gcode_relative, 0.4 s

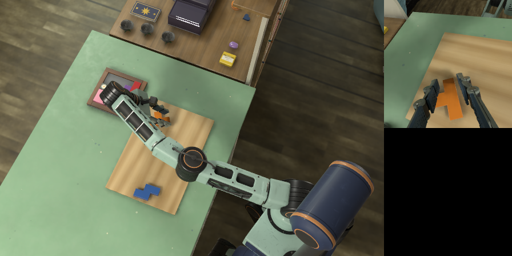R 599 -20 909, -41 -45 -79, -74 67 0, 43. Base. Camera 37 650 2660, 23 -36 -90, -79 -61 4

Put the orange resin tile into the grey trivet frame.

G91 G1 X0.1 Y0.0 Z-8.9 A0.0 B0.0 C-0.6 S16.9
